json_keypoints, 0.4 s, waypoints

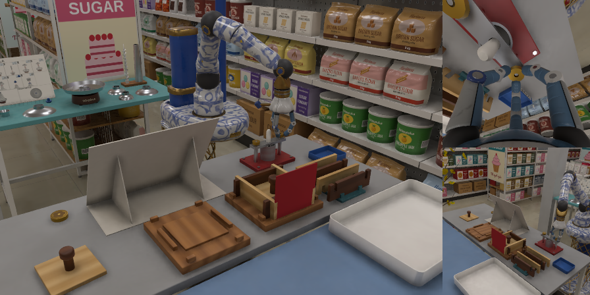R 509 54 112, 0 2 -100, -40 91 2, 23, tips 0 -20 146, 17 10 147, -17 9 147. Base. Camera 1604 -944 700, -76 50 -41, 55 83 -1
{"arm": {"points": [508.7, 51.6, 232.0, 517.3, 33.9, 111.6, 499.8, 73.4, 112.3], "thumb": [0.0, -19.5, 146.3], "index": [17.0, 9.8, 146.6], "middle": [-17.3, 9.5, 146.9]}, "base": [0.0, 0.0, 0.000]}

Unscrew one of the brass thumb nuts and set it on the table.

{"arm": {"points": [507.5, 51.7, 235.3, 521.0, 48.3, 115.2, 494.3, 59.7, 115.4], "thumb": [0.0, -16.1, 144.9], "index": [12.7, 7.1, 144.6], "middle": [-11.9, 8.0, 144.9]}, "base": [0.1, 0.2, 0.000]}
